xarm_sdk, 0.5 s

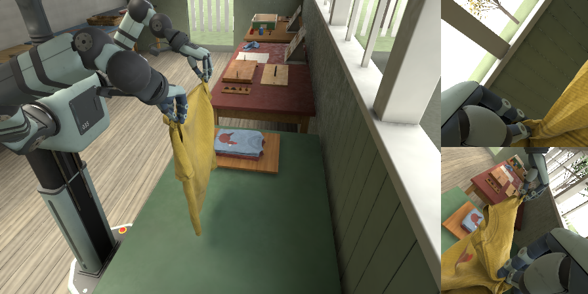R 526 -190 1296, 4 17 -98, 16 97 17, 0, tips 8 41 102, 18 38 104, 5 48 108, -11 38 103. L 529 78 1293, 25 -1 -97, -96 10 -25, 0, tips 13 -36 105, 18 -45 106, 5 -42 106, -11 -38 102. Base. Camera 765 -716 1610, -19 80 -58, 98 22 -2
right.set_servo_cartesian([525.7, -190.1, 1295.6, 170.0, 0.7, 170.4])
right.set_gripper_position(0)
right.move_thumb(8.0, 41.2, 102.3)
right.move_index(17.6, 38.2, 104.1)
right.move_middle(4.7, 47.6, 108.0)
right.move_ring(-10.6, 37.8, 102.7)
left.set_servo_cartesian([528.6, 78.0, 1292.5, -165.6, 0.6, -95.5])
left.set_gripper_position(0)
left.move_thumb(12.9, -35.8, 104.6)
left.move_index(18.2, -44.9, 106.3)
left.move_middle(5.0, -42.4, 105.8)
left.move_ring(-10.5, -37.9, 102.1)
base.move(0.0, 0.0, 0.0)

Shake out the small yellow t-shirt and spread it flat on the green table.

right.set_servo_cartesian([525.5, -189.2, 1296.2, 170.0, 0.7, 170.3])
right.set_gripper_position(1)
right.move_thumb(17.7, 71.5, 82.1)
right.move_index(15.1, 19.9, 93.8)
right.move_middle(4.0, 30.1, 98.4)
right.move_ring(-10.6, 37.7, 102.6)
left.set_servo_cartesian([528.2, 79.3, 1292.2, -165.5, 0.6, -95.5])
left.set_gripper_position(1)
left.move_thumb(18.6, -72.0, 81.2)
left.move_index(15.4, -20.0, 93.4)
left.move_middle(3.9, -31.1, 99.3)
base.move(0.1, 0.0, 0.0)
